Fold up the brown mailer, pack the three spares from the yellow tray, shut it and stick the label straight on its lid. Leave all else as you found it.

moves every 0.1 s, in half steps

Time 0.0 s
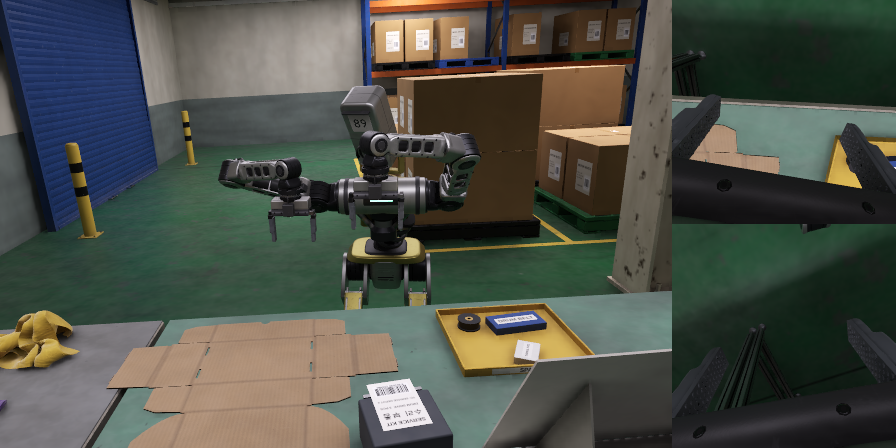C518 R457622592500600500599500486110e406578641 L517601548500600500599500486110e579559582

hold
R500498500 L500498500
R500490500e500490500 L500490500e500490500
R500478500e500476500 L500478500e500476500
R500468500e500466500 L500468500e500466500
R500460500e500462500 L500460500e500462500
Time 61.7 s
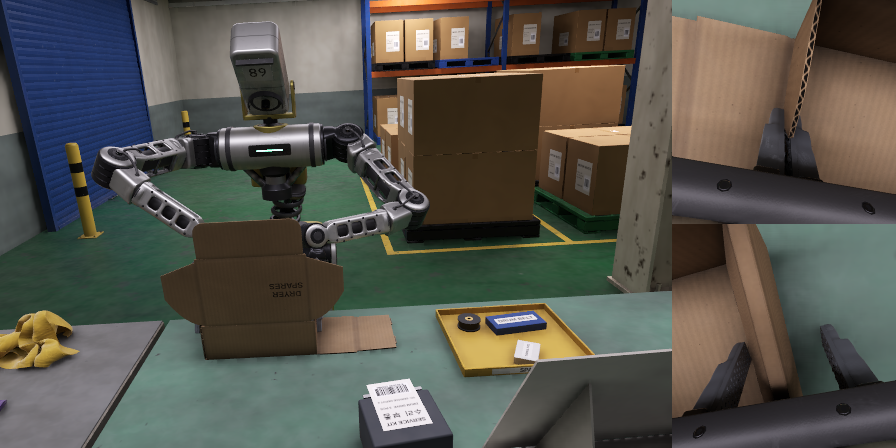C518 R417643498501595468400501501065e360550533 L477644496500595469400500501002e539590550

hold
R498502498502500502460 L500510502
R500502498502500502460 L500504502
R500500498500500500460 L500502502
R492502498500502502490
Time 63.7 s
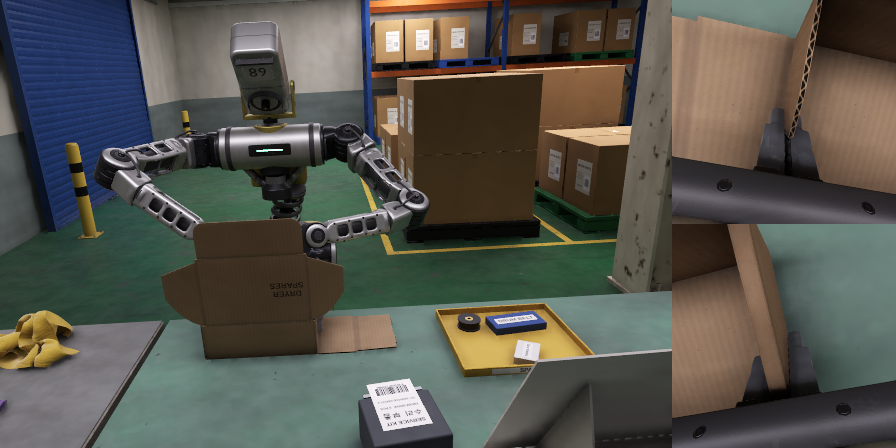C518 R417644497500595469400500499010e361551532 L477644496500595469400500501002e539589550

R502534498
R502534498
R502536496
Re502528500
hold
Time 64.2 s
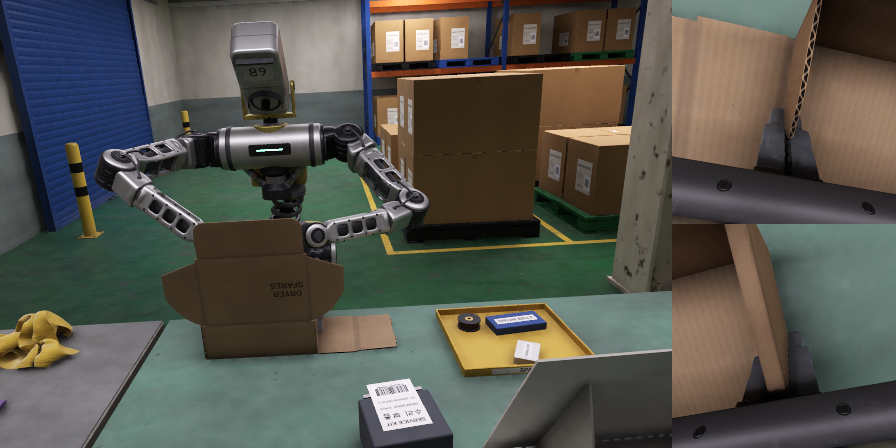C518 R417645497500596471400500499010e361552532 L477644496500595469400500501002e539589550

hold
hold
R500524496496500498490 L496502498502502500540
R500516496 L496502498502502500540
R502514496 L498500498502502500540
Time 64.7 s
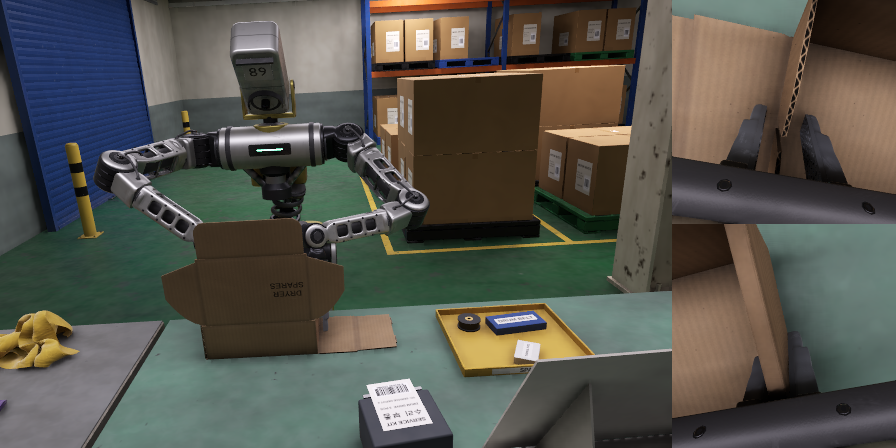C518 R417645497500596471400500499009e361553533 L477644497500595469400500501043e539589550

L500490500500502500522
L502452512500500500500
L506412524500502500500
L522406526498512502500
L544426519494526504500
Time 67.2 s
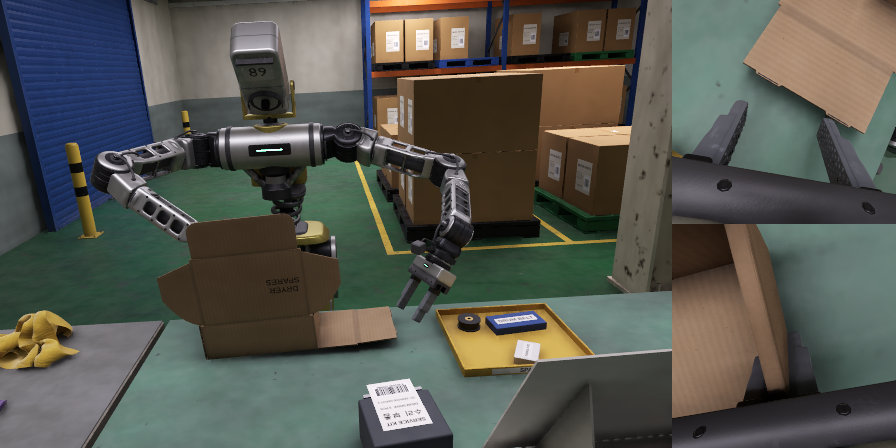C518 R417645497507596471400507498009e358553534 L529638498445580476465503594065e569572579

R498514496496502488500 L492538502
R498514496494502490500 L488534500498502500500
L482526496
L476518492
L474512492
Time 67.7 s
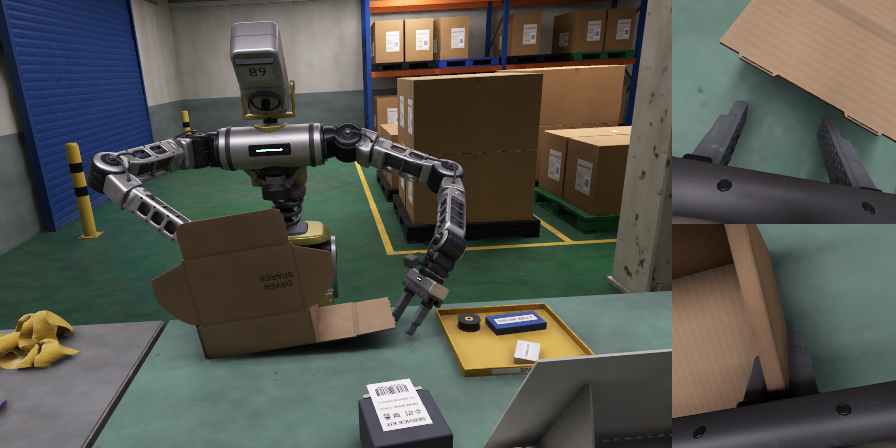C518 R417645497512595471401512498009e355554535 L525645497444580477466504594065e567576577

L474496492
L482472496500496500500
R500514498496500500500 L482456498502490500500
R500514498496500504500 L470450500504484500500
R502514498494500506500 L454456499506480502500
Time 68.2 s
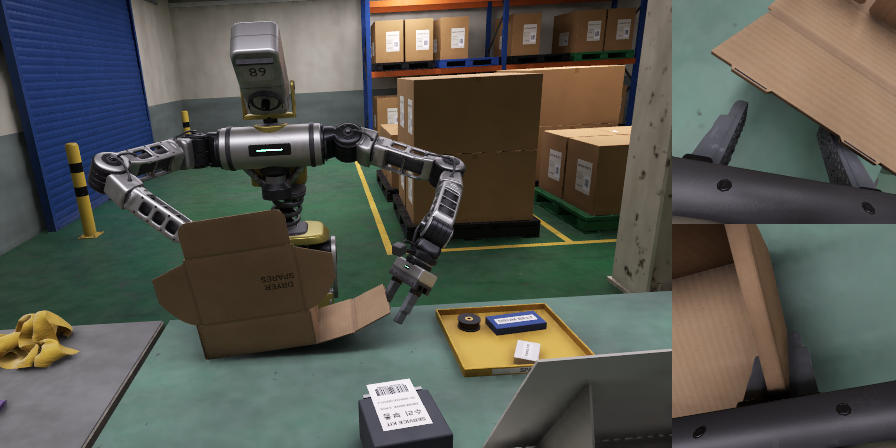C518 R417645497510595471400510498009e355554535 L518635497447580473458502591065e568573578

R502514498494500506500 L446466501512472502500
R500514498496500506500 L442476503520464504500
R500514498494502508500 L446478503528458508500
R500514498494502508500 L448480505534452512500
R502514498494500508500 L444478507538446517500
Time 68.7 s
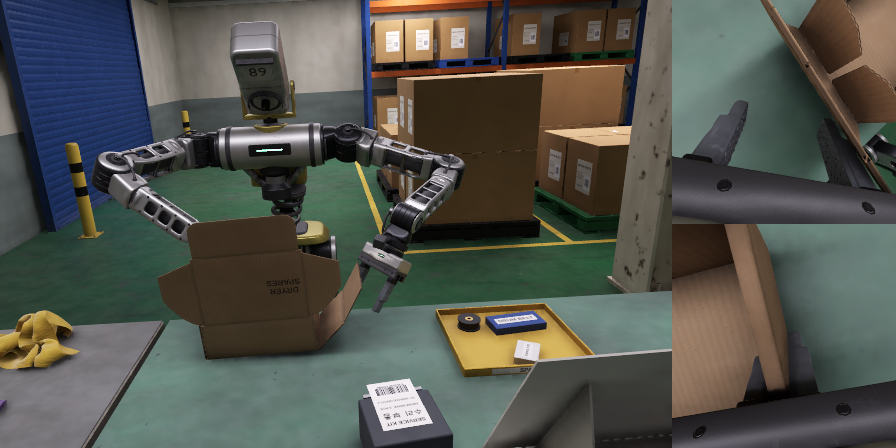C518 R417645497503596471400503499009e358553534 L503628498451583473429479567065e567572574

R502514498494500506500 L432480507540444519500e486498470
R502514498494500504500 L418484505538444523500e481504464
L412490501534446524500e476516466
L414498497528450522500
L422506495520454514500
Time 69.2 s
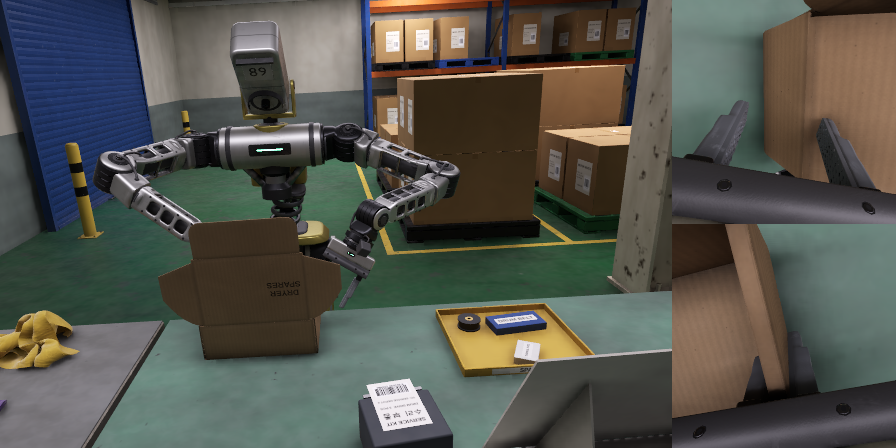C518 R417645497502596471400502500009e360553533 L482626499448581473415450516064e562574566

R504514498494496502500 L422516493512458500500
L440522493508468490500
L470514494
hold
L500504498500498500500
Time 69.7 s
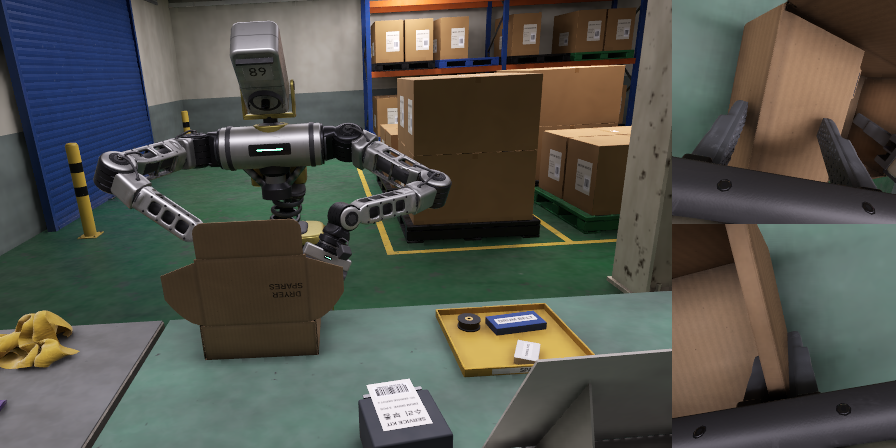C518 R417645497500596471400500499009e361553533 L472628498456584468412453498065e554579558

hold
hold
L492512494500504472500
L488518488503506446500
L492522488501502440500
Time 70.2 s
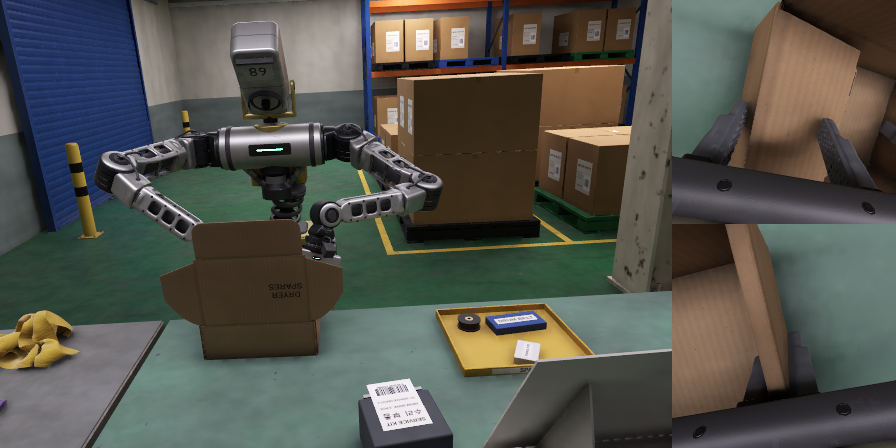C518 R417645497500596471400500500009e361553533 L471630497479593469403477499065e548578551

L500526492499500446500
L514532496501500464500
L528538498500500482500
L534540500500500492500
L532540500
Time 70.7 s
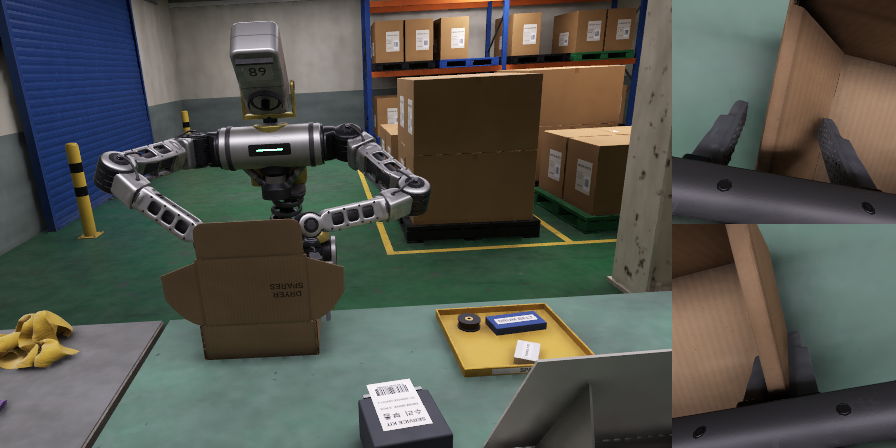C518 R417645497500596471400500499009e360553533 L475639497500595469400500499065e539579545

L518536498
L506532498
L502520500
L502508500
hold
hold
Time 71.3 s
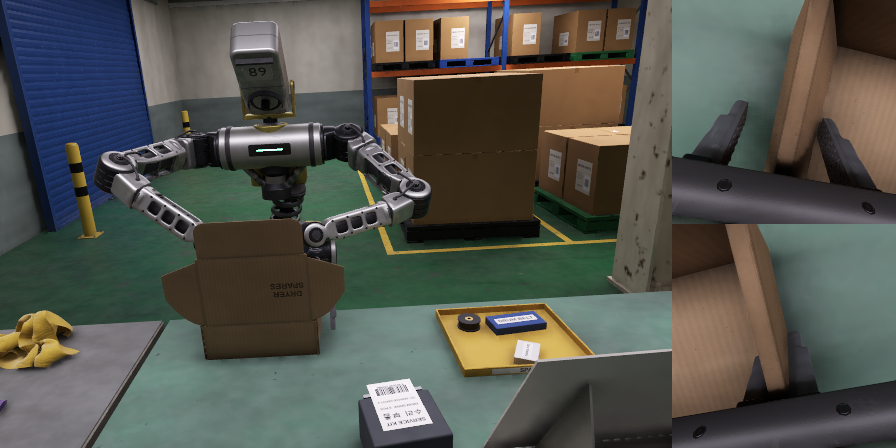C518 R418645497501596471400500498009e360553533 L477644497500595469400500499065e540581547

R500508498 L500502498500500500460
R500502498 L500502498500500500460
R500500498 L500500498500500498460
L510502498500498496470
hold
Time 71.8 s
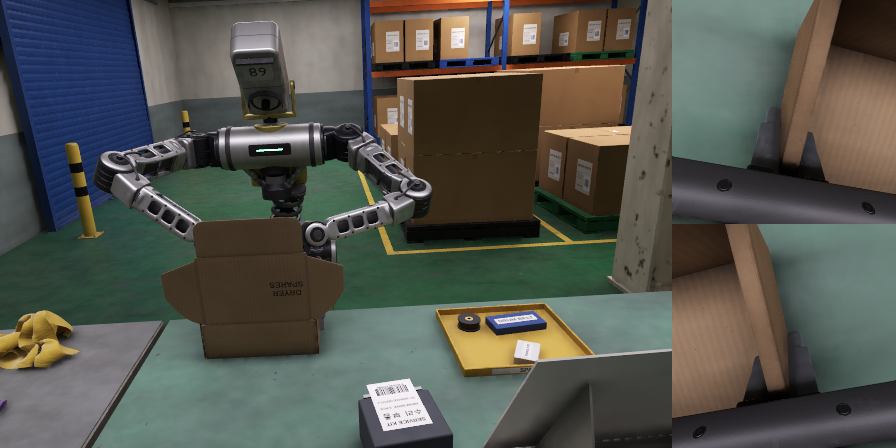C518 R417645497500595470400500499009e360553533 L478643497500595469400500498009e541581547

L496504502500502498500
hold
hold
R502502498498500500508 L496512504500500500508
R500504498 L498518504
R500510498 L498526506
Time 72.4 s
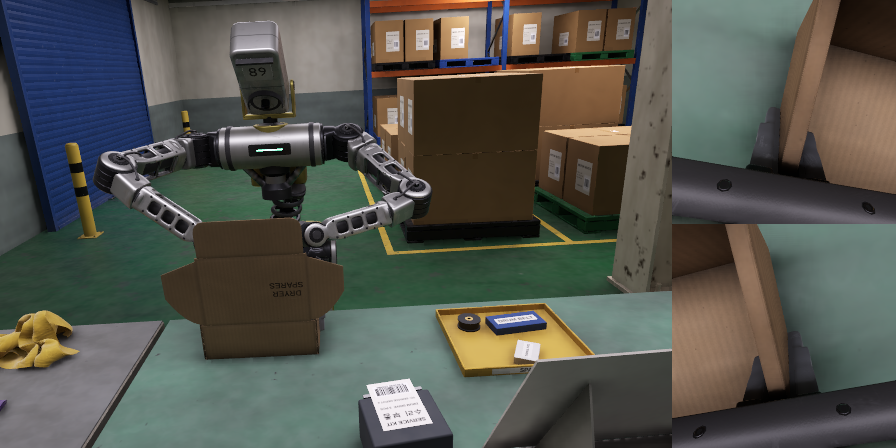C518 R417645497500596471400500499009e360553533 L478644497501595469400500499009e540581547

R500516498 L498530506500500500508
R500522498 L498534506
R500528498 L498538506
R500532498 L498540506e496510502
R500534498 L498540504
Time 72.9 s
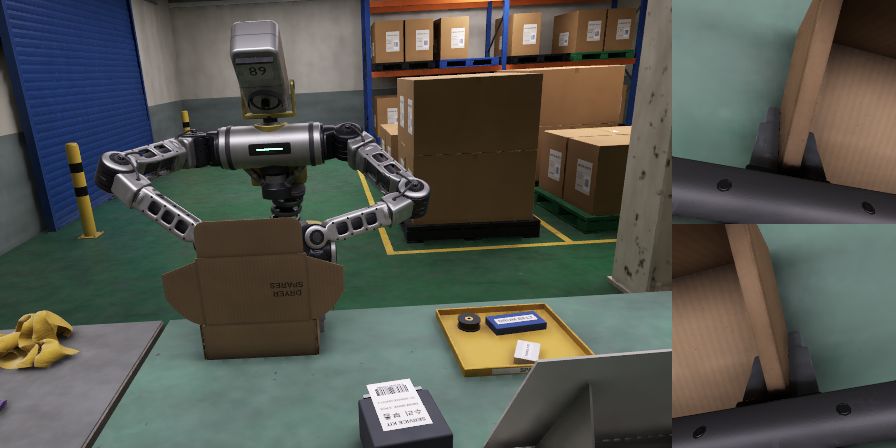C518 R417645497500596471400500499010e361554533 L477645497501596471400500498010e540581546

L498540504
hold
hold
hold
R498526484496500500490 L496530488496500500490
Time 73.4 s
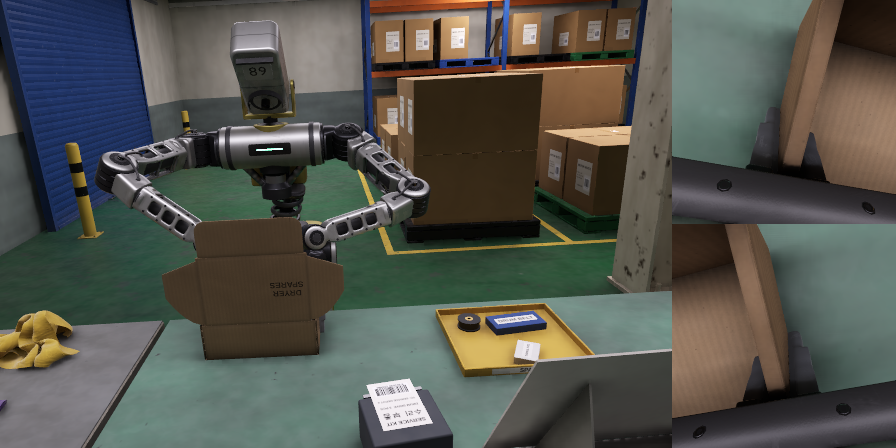C518 R417645497500596471400500499009e361554533 L477645497501596471400500498010e540581546

R494518470 L492522472
R493510458498500500500e508498496 L491512456498500500500
R493504460500500500500 L491504456
R496502478 L494504476
R500502492
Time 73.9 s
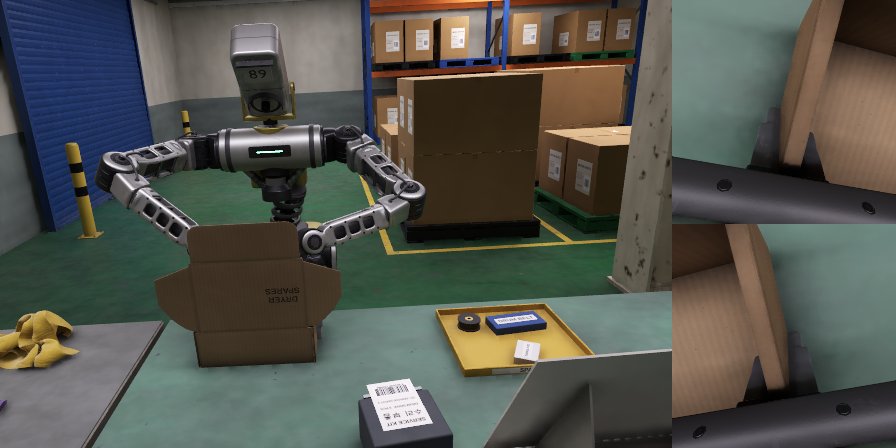C518 R416645490500596472400500499009e362553532 L476645490501596472400500498009e536581543

hold
L498502498
B501500499
B509500495
B524500488
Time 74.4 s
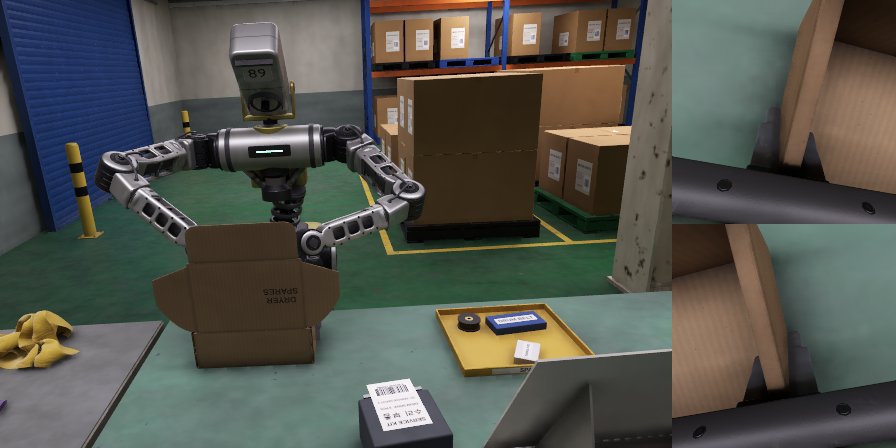C518 R415645488500596471400500500009e361553531 L475645487500596471400500499009e536581541

B539499481
B549499477
R498502498 L496504496 B552499475
B548499477
B537499482
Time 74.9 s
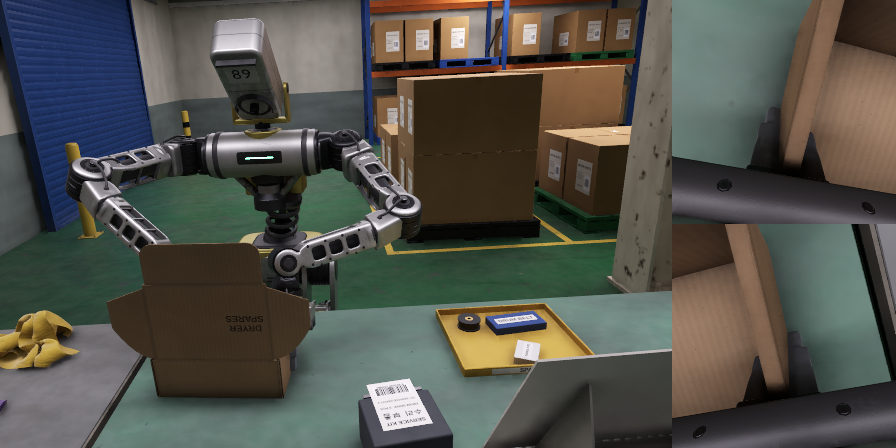C518 R403645464498596472400500509009e354553514 L463645459498596472400500508009e528581509

R502502502 B521500489
hold
hold
hold
hold
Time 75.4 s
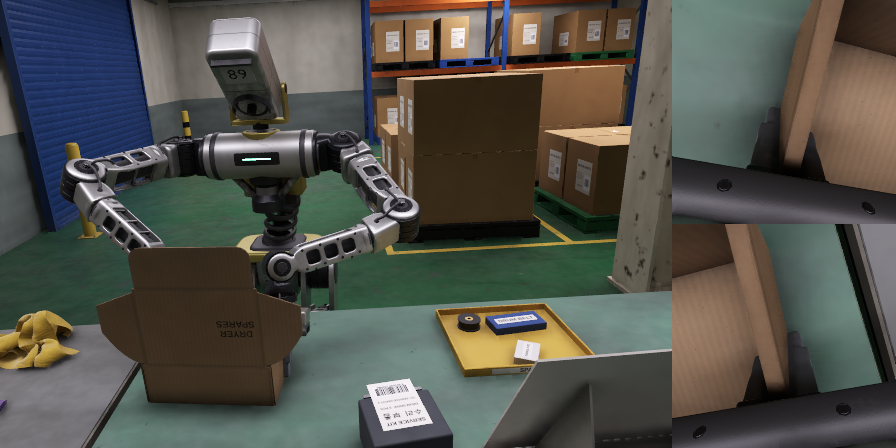C518 R401645462497596472400500510009e352553510 L461645456498596472400500509009e526581503

R502502500
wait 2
R500500500 L500500500500500500500 E507499
E529495
E561490
E588485
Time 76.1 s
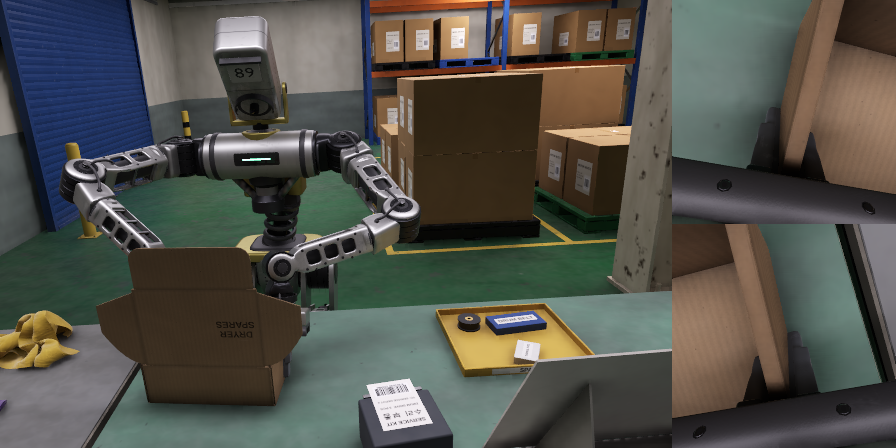C518 R401645462497596472400500510009e352553510 L461645456498596472400500509009e527581503

E599484
E588485
E558490
hold
hold
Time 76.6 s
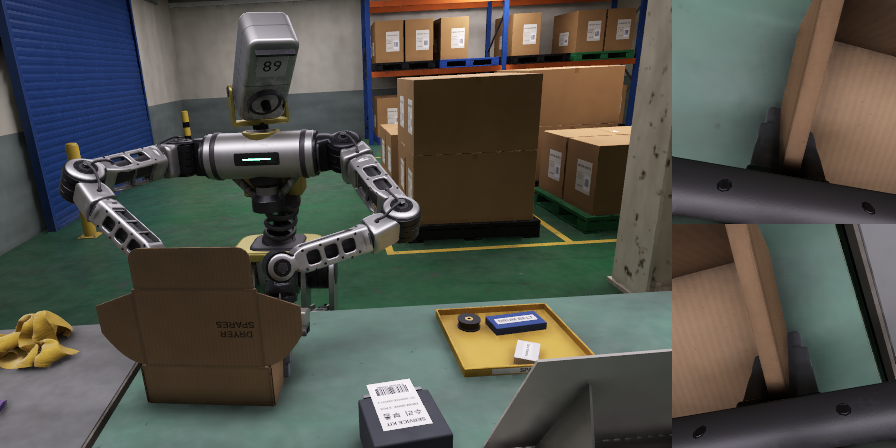C518 R401645462497596472400500510009e352553510 L461645456498596472400500509009e527581503

hold
hold
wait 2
R500508500500500500526 L500508500500500500540
R500516500 L500516500500500500540
R500522500 L502524501501500498540
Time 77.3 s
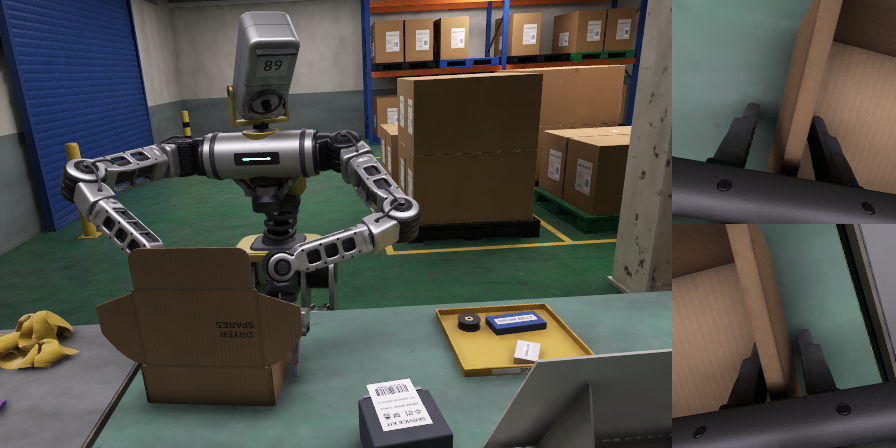C518 R402645462498596472400500510035e352553510 L461645456497596472400500509049e526581503

R498528499 L502528501501500498532
L501528498498500499500
hold
hold
R497522497 L503524497
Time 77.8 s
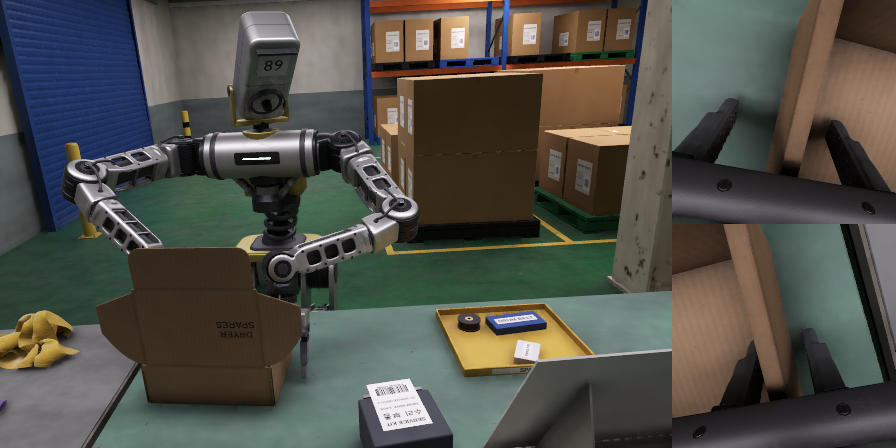C518 R402646463498597474400501510035e352554510 L461646456497597474400499510081e526581502

R497510497 L503512497
R496490498 L503492499
R498448510 L504448511
R501402522495498502500e474436519 L506404525
R497382525500484504500e468424527 L528396535498512499500
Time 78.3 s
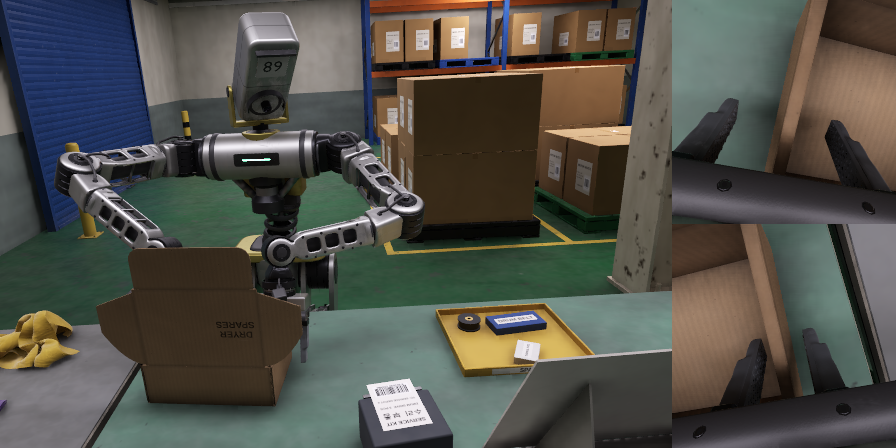C518 R402635465498596472400500509035e349547513 L462635459497596472400500510081e529577502

R488388517506466505500e468434532 L556418537505526498500
R478402501512446508500 L592452535510542498500
R469416490516428509500 L618482534511552496500
R466424482516420509500 L632500534511552494500
R463426481516420509500 L631506536511548494500
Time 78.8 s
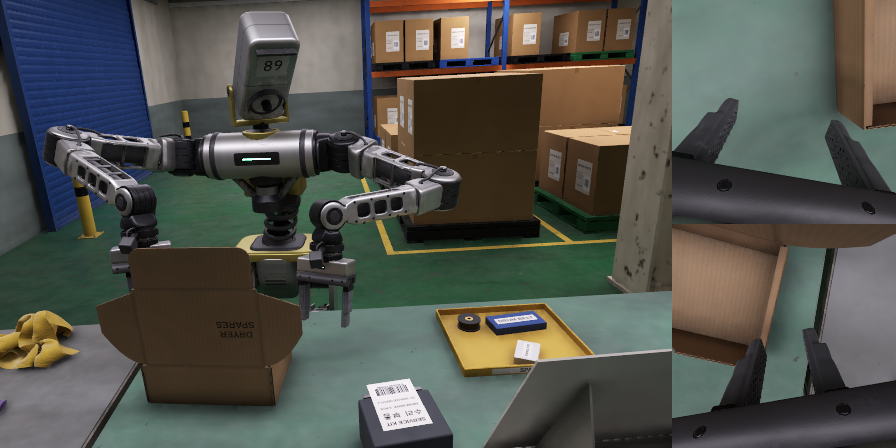C518 R395609465503598482410495457035e341535520 L487623468492598481411501546081e553567517

R462426483517420510500 L631508536509542495500
R463426479516420509500 L631508536507538494500
R469432466512418503500 L631508536507536494500
R472442450507422494500 L627508536506534496500
R485466432502438481500 L611506531504530495500
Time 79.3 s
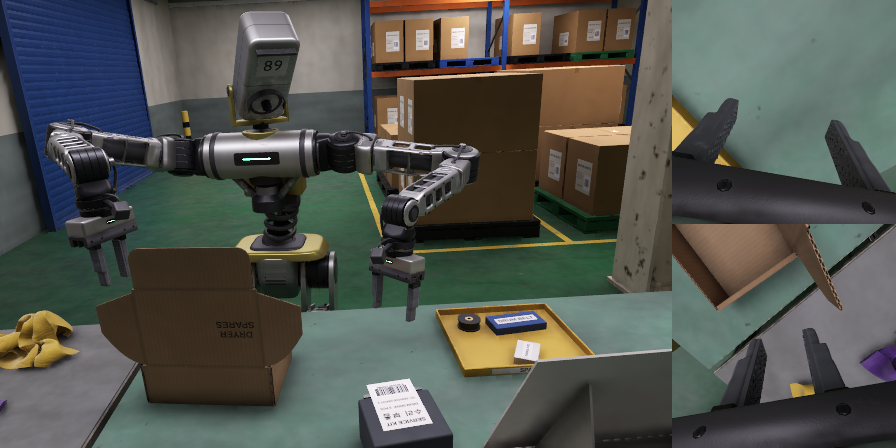C518 R386589457507600498464500407035e344533519 L523625478491599491433500575081e569559541

R497486420496454470500 L598506527504526495500
R502496424494466471500 L594506525504524495500
R500498456495482482500 L607508527502526495500
R501500487498494495500 L617508532502528495500
L620508535503528493500
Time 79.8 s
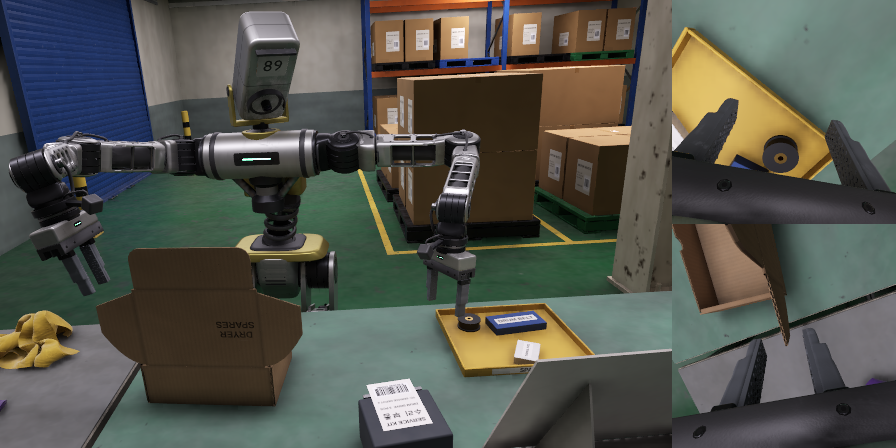C518 R386587443526596500490503401035e352539512 L552627486493600496454501589081e572553556

L617506532503528493500
L618506530502528495500
L618508530502528495500e503496521
L617508532502528495500e500500513
L604506528502524495500e500502504
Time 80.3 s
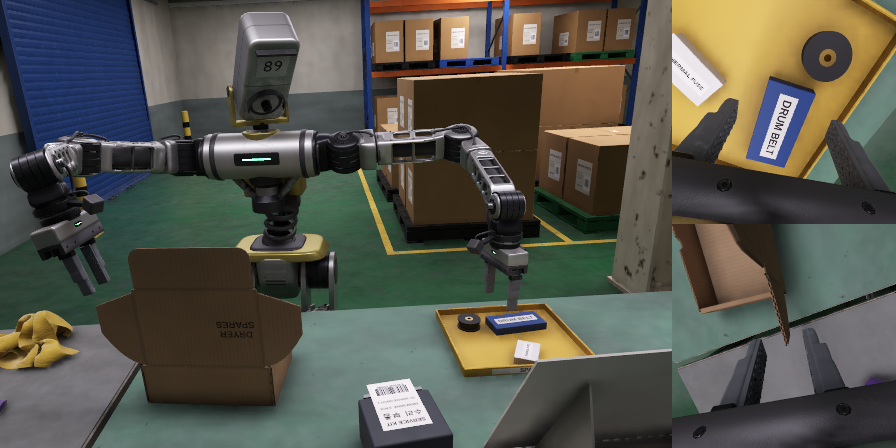C518 R386587443526597500489503401035e352539512 L584628495498600499478500598081e573550562

L559504516502514496500
hold
hold
L498500499
hold
hold
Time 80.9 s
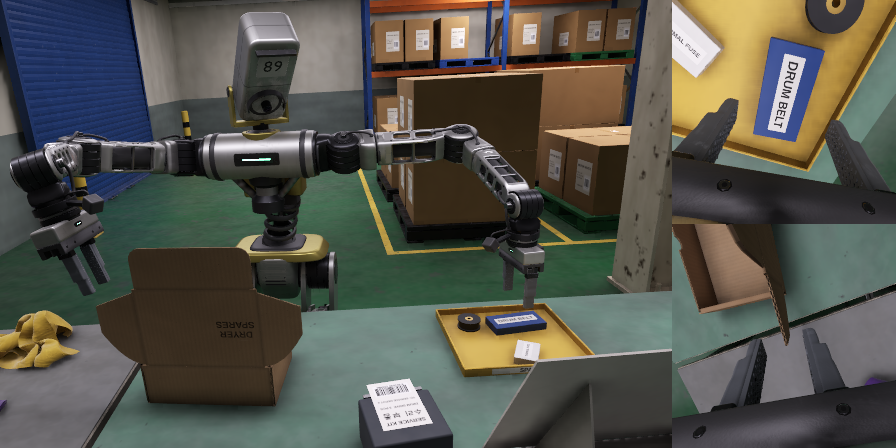C518 R386587443526597500489502401035e352539512 L592629497500600500484500599081e573550562

L500498500
R502500501 L501498503
hold
hold
hold
L500532500
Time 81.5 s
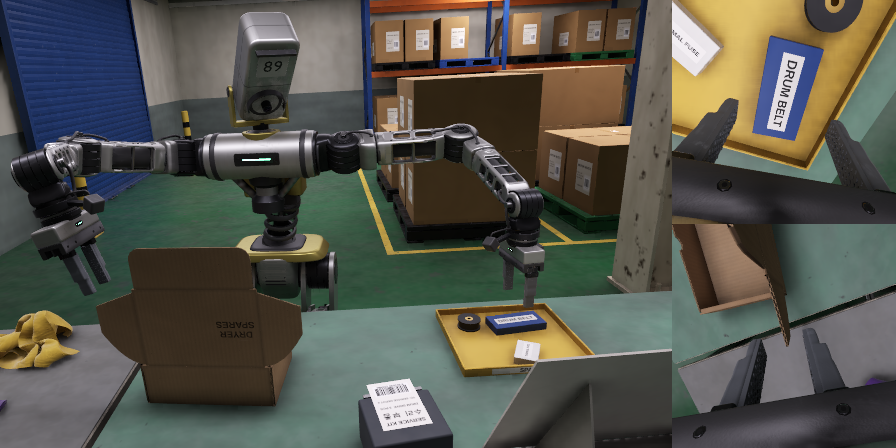C518 R386587443526597500489502401035e352539512 L592629497500600500484500599081e573550563

L500562500
L500564500
L500550500
L501542503
L500538500
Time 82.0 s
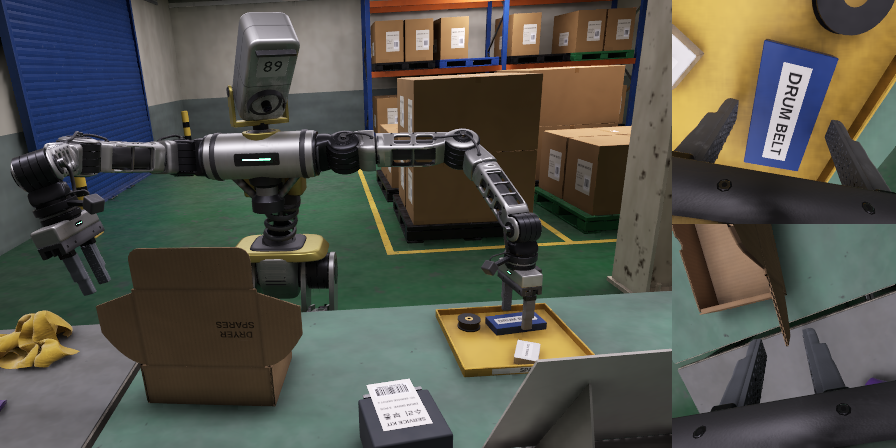C518 R386587443526597500489502401035e352539512 L592643497499600500484500599081e572554557

L500522500
L500506500
hold
hold
L500500500500500500460
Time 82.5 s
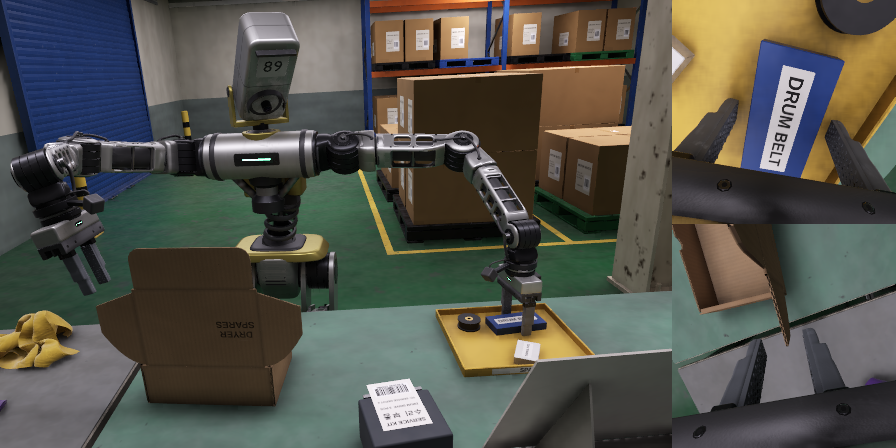C518 R386587443526597500489502401035e352539512 L592646497500600500484500599081e572554556

L500500500500500500460
L500500500500500500460
L500500500500500500490
L500500500500500500490
L500500500500500500490
L498494499
L496460498
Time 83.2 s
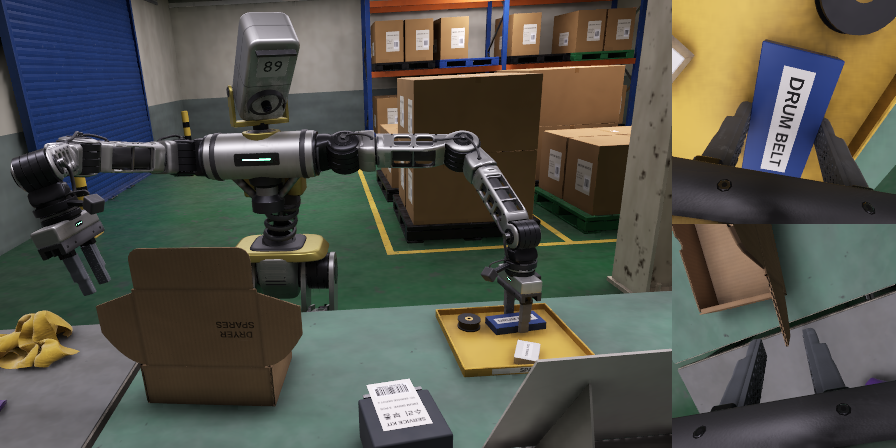C518 R386587443526597500489503401035e352539512 L592646497500600500484500599056e572554556

L489426495500504500500
L456422485500520500500
L418438472500536500500
L392454462500546500500
L380464459500552500500
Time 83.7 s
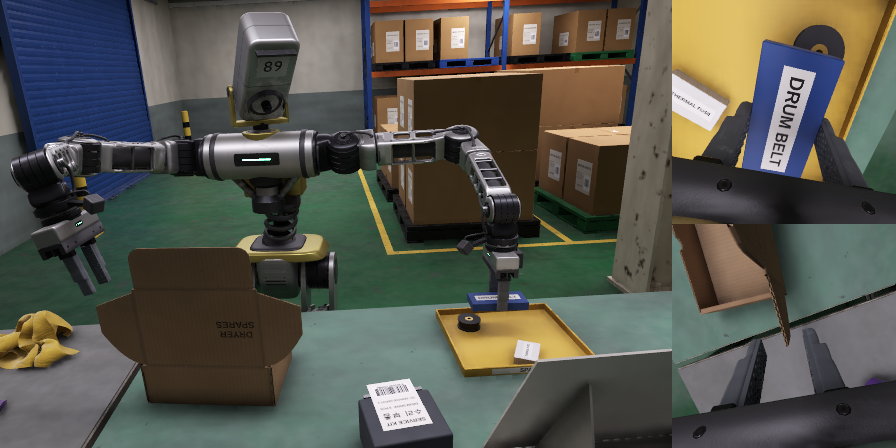C518 R386587443526597500489503401035e352539512 L576629492500600500508500600056e573551560

L375470456500554500500
L375472456502554501500
L375476456502554501500
L373478455499554502500e483524426
L373484455499554502500e476516419
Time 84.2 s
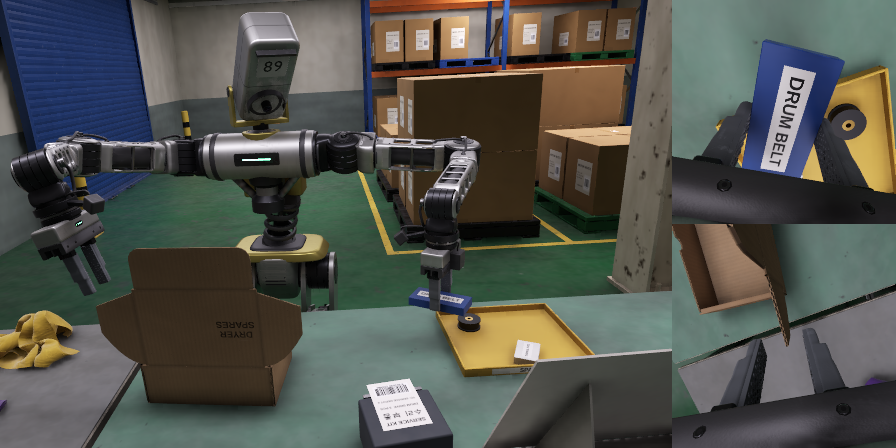C518 R386587443526597500489502401035e352539512 L541621480500600500556500583056e570557545

L373488455500556500500e465518409
L373494455500556500500e455526407
L373498455499554502500e444526406
L372502457499552502500
L374502458500552500500
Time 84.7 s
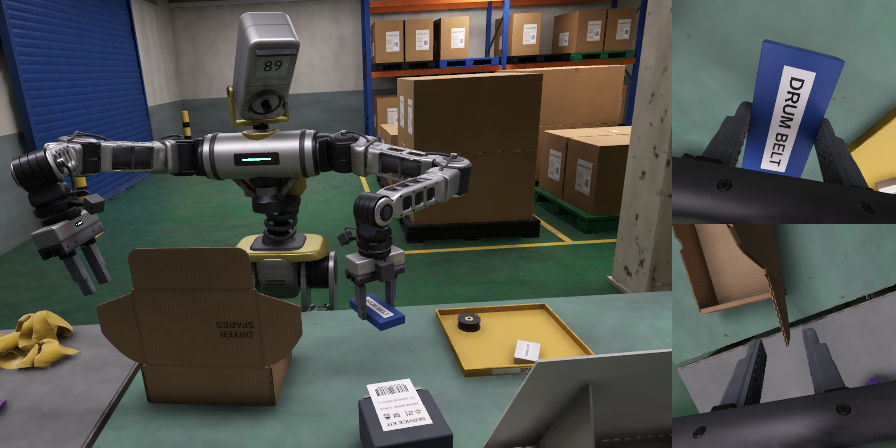C518 R386587443526597500489502401035e352539512 L507620468500600500590500544056e556563520

L376502463500548500500
L378500468500542500500
L382500475499534502500
L386500481499528502500
L388500486497520501500
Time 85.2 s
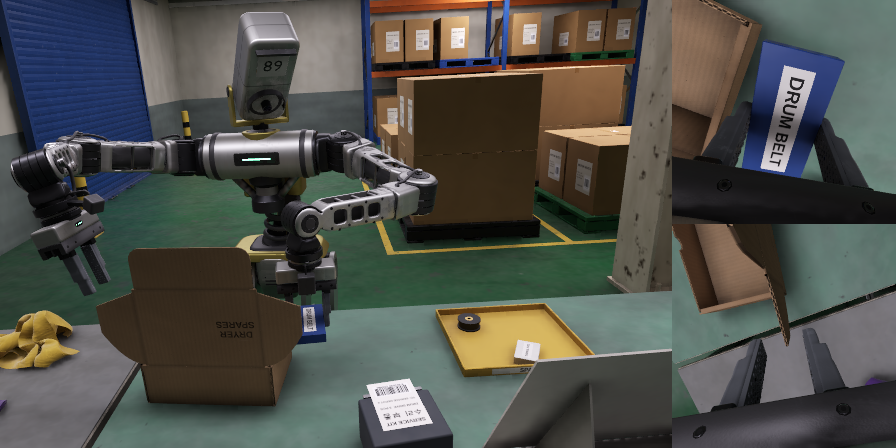C518 R386587443526597500489502401035e352539512 L474620460500600501600500507056e533566501

L390498490497516501500
L393498493500514500500
L393500493500512500500
L392504495499510502500
L399510495499510502500
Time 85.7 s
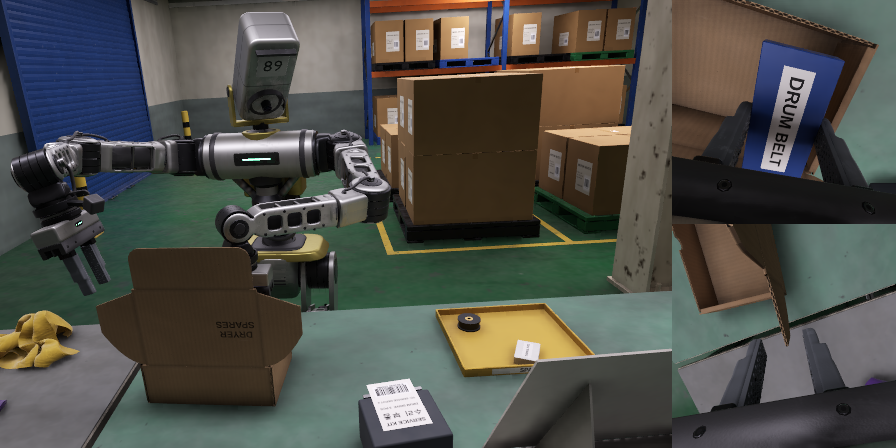C518 R386587443526597500489502401035e352539512 L444621457500600501600500495056e507566493

L432542495500508500500
L469576497
L491596500
L500596500497500501500
L502574501
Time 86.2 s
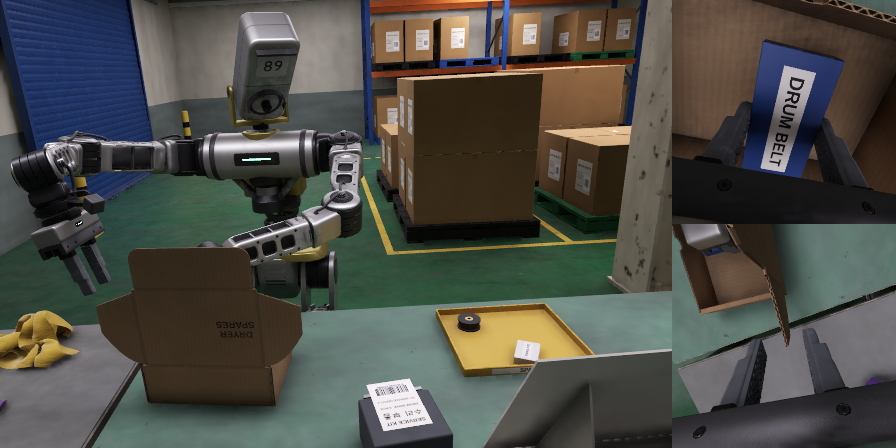C518 R386587443526597500489502401035e352539512 L434640457500600500600500491056e495575494

L502548501
L500522500
hold
L500500500
hold
L500500500500500500514
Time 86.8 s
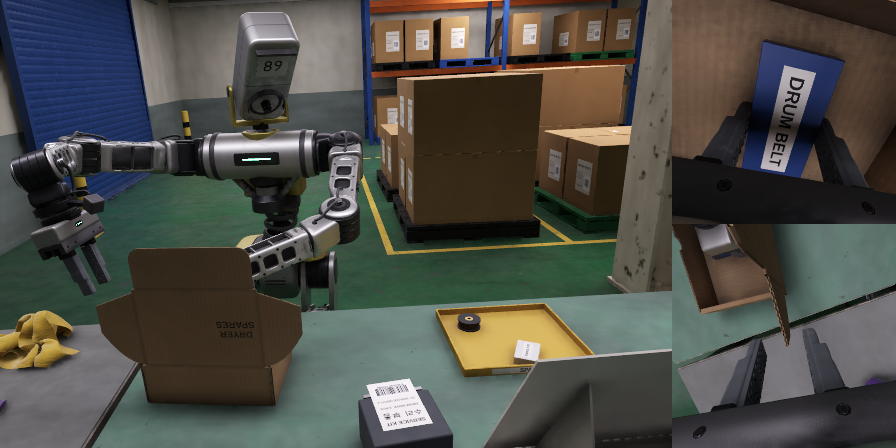C518 R386587443526597500489502401035e352539512 L434646457500600500600500491056e494578495

hold
hold
hold
L500492500
L500454500
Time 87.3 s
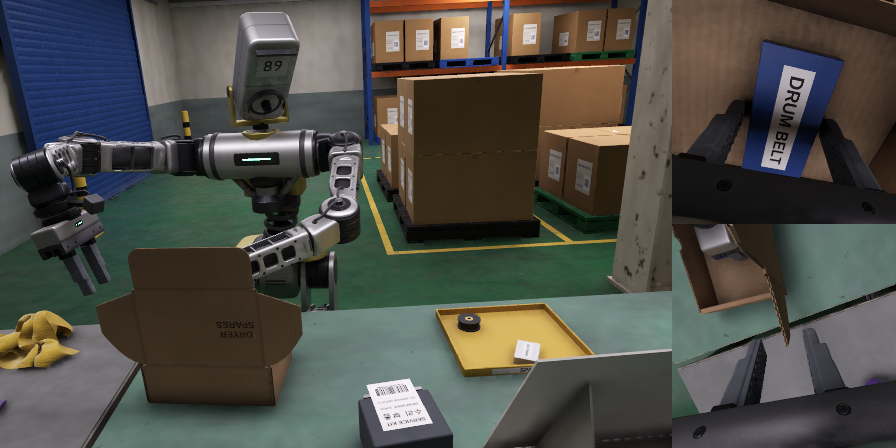C518 R386587443526597500489503401035e352539512 L434645457500600500600500491070e494577495

L500414500
L504394500
L515398500502494501500
L556428503504472502500
L603462505504448500500
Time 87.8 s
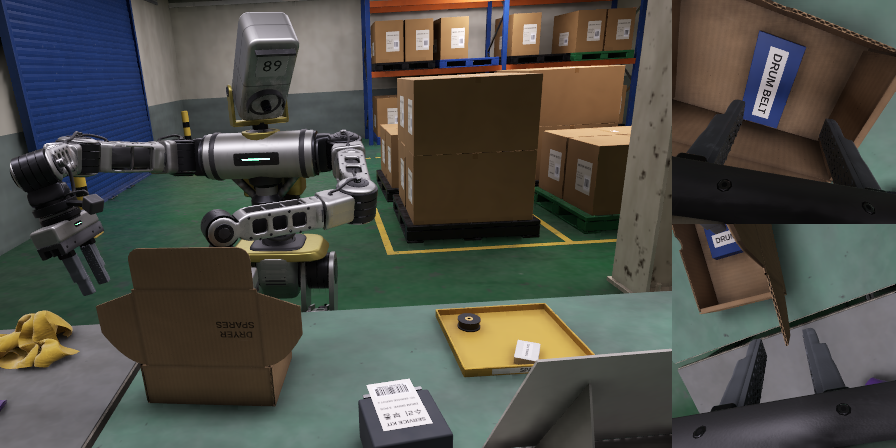C518 R386587443526597500489503401035e352539512 L442621457499600501600501505070e503567492

L629486506506436501500
L633498508506434501500
L634504511505432502500
L634504511505432502500
L634504511505430502500
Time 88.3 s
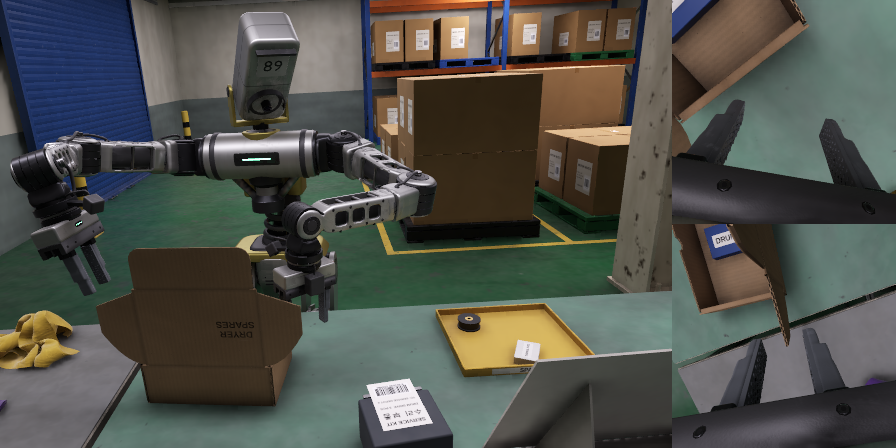C518 R386587443526597500489503401035e352539512 L479620460495600504577501564070e534567502

L632508510505428502500
L632508510505426504500
L632510514504426506500
L630510513502426505500
L628510512502426505500
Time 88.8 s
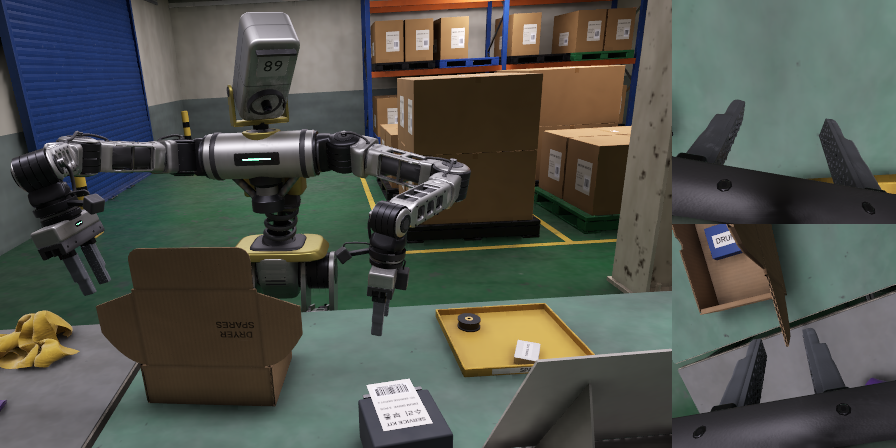C518 R386587443526597500489503401035e352539512 L515623463488599501517501599070e557565522

L629510511500426504500
L627512510500430504500
L625510511500434504500
L623510510498436504500
L621510509498438504500
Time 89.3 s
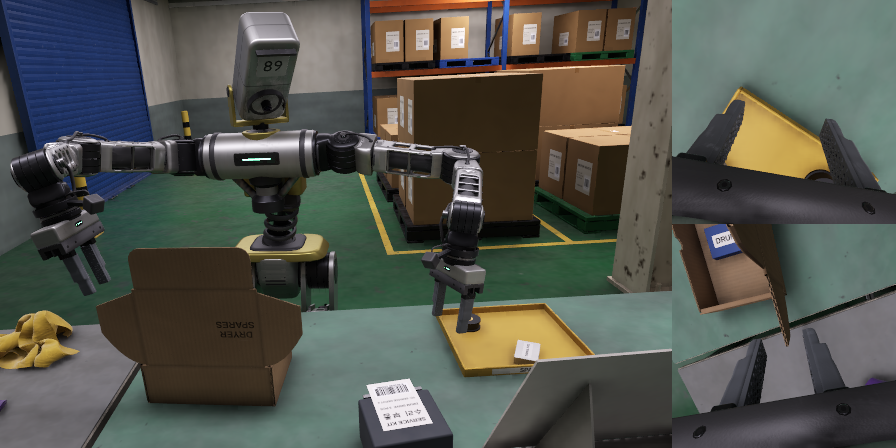C518 R386587443526597500489502401035e352539512 L549626466486599492454501589070e568561540

L620510511498440504500
L620510511497442503500
L621510509497444501500
L623510510497442501500
L612508509497446503500
